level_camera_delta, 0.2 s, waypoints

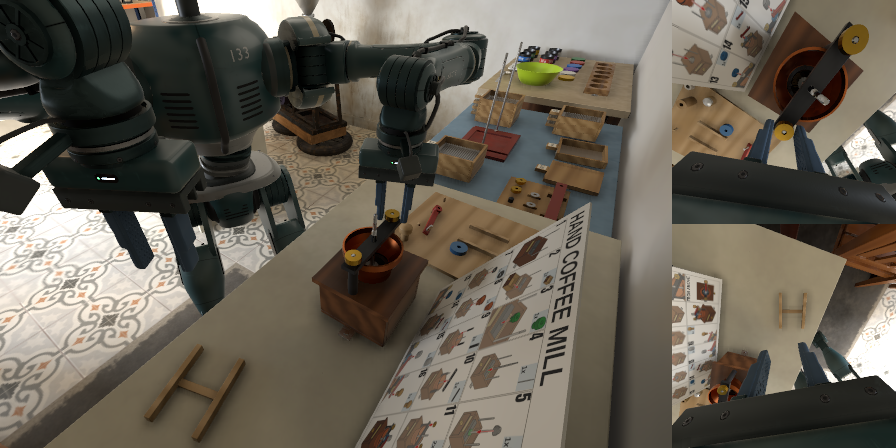R -181 239 255, -1 100 0, -100 -1 9, 40. L 89 335 456, 0 100 2, -97 0 25, 29. Base. Camera 512, -1 62 79, 100 2 0

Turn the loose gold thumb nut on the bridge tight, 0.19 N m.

R500500500 L500500500500500500510
